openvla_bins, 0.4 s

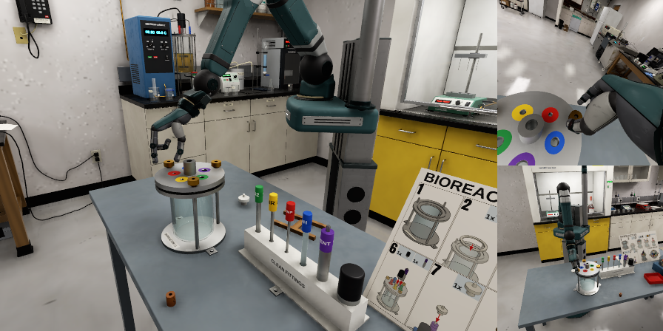R -222 -22 798, 2 100 3, -98 2 -20, 24, tips 15 21 124, 13 77 128, 6 43 74. Base. Camera 478, 1 -94 -35

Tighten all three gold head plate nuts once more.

149 101 121 148 94 130 63 128 128 128 128 128 128 128 128 128 128 128 128
